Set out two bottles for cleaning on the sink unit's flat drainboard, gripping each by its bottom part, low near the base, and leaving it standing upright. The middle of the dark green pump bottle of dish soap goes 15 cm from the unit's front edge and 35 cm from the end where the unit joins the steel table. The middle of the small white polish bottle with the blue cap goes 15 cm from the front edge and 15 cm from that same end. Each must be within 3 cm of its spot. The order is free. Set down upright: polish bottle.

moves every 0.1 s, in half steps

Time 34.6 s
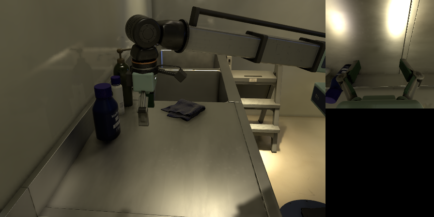C526 R487581413500600500489500401096e509530423

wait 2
R501500502
B500501500
R500500504 B500502500
R500500504 B500503500
R501500506 B500503500
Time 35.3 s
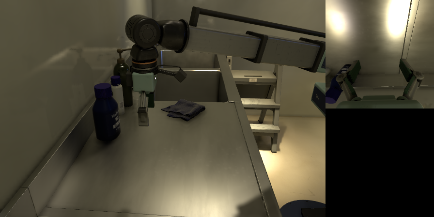C526 R487581413500600500489500401096e509530423

R500500509 B500503500
R501500511 B500504500
R501500511 B500504500
R501500511 B500505500
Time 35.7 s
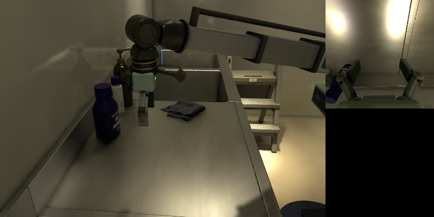C526 R486581413500600500489500401096e509530423

R502500513 B500505500
R502500517 B500506500
R502500517 B500507500
R503500519 B500507500
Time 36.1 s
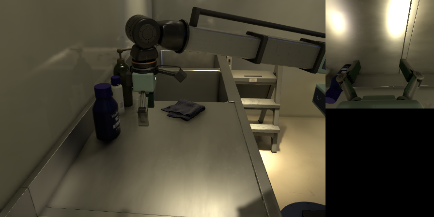C526 R487581413500600500489500401096e509530422

R503500519 B500508500
R502500521 B500508500
R502500521 B500509500
R503500523 B500509500
